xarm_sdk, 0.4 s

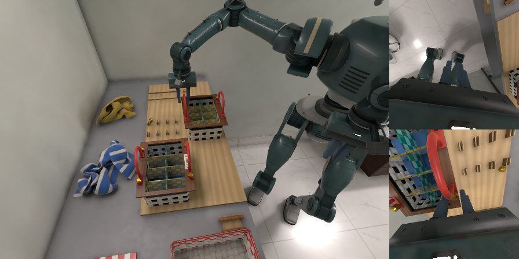R 229 -603 118, -1 1 -100, 60 -80 -1, 28. L 338 -53 204, 0 0 -100, -2 -100 0, 14. Base. Camera 786 -228 614, -60 -35 -72, -50 87 0
right.set_servo_cartesian([229.3, -603.4, 117.8, -179.4, 0.0, 37.0])
right.set_gripper_position(214)
left.set_servo_cartesian([338.2, -52.8, 203.7, 179.8, 0.1, -1.2])
left.set_gripper_position(106)
base.move(0.0, 0.0, 0.0)

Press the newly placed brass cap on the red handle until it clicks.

right.set_servo_cartesian([234.2, -609.5, 140.0, -179.4, 0.0, 37.0])
left.set_servo_cartesian([338.2, -52.8, 203.7, 179.9, 0.1, -1.2])
base.move(0.0, -0.1, 0.0)
